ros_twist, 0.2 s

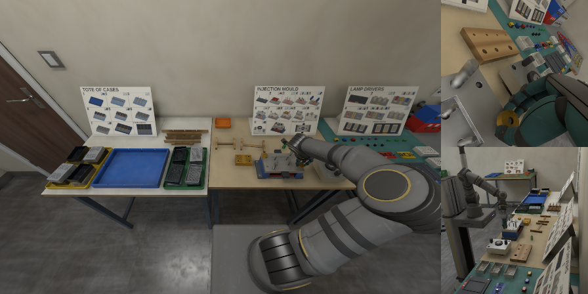R 430 -228 95, 0 0 -100, 29 -96 0, 19, tips 14 24 104, 20 54 105, 5 56 105. Base. Head 0 48. Camera 18 159 675, 67 0 -74, 0 -100 0

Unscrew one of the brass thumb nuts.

twist: {linear: {x: -0.005, y: 0.003, z: -0.002}, angular: {x: -0.01, y: 0.01, z: 2.10}}
gripper: {position: 0.004}
thumb: {thumb_x: 0.000, thumb_y: 0.000, thumb_z: 0.000}
index: {index_x: 0.000, index_y: 0.000, index_z: 0.000}
middle: {middle_x: 0.000, middle_y: 0.000, middle_z: 0.000}
cmd_vel: {linear: {x: 0.000, y: 0.000}, angular: {z: 0.00}}
head: {pan: 0.00, tilt: 0.00}
